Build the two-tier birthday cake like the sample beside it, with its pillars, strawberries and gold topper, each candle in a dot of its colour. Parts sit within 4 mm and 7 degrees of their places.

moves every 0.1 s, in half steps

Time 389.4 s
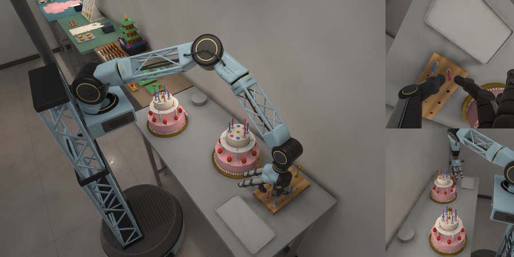C544 R570744402492600503409491540019t500478675i530624657m500520678r470622659e510610470

R500514500
hold
hold
hold
hold
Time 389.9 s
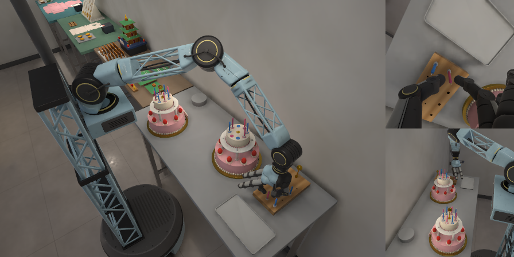C544 R570746402492600503409491540019t500478675i530624657m500520678r470622659e510611469

hold
Rt500503500m500497500r500503498
Rt500504500m500495500
hold
Rt500504500m500495500
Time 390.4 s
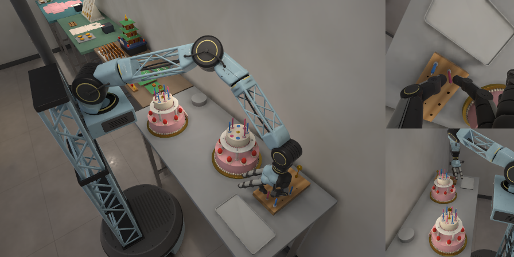C544 R570746402492600503409491540012t500481675i530624657m500516678r470624657e510611469

Rt500504500m500495500
Rt500504500m500495500
Rt500504500m500495500
Rt500499500m500499500
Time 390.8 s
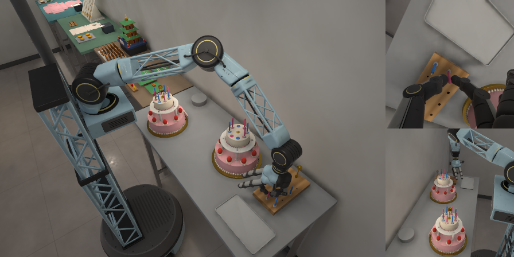C544 R570746402492600503409491540005t500484676i530624657m500512678r470625657e510611469

Rt500502499i500499501m500495498r500499501
Rt500505497i500493505m500490495r500494505
Rt500508497i500493506m500487494r500493506
Ri500492506m500489495r500492506
